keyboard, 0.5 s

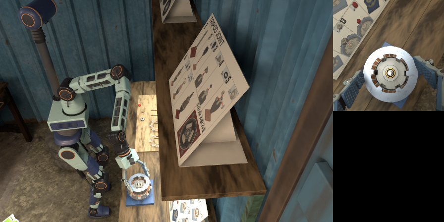R -171 1217 852, 34 89 -30, -66 0 -75, 109. Base. Camera 2135, -1 65 76, 100 2 0

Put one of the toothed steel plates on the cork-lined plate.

> a1 f14 s1 e1 x9
